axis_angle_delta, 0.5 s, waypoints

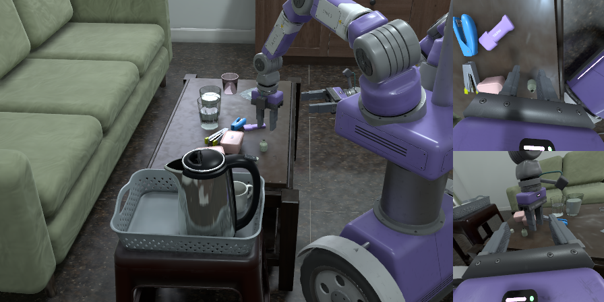R 440 -29 140, 48 88 0, 88 -48 0, 80. L 520 81 64, 0 0 -100, -94 -34 0, 36. Camera -635 1129 922, 68 -51 -53, -61 -79 -2

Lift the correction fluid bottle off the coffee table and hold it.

right position: 0.0 0.0 0.0; rotation: -0.46 -0.13 0.88 0.1
left position: -1.3 1.5 0.7
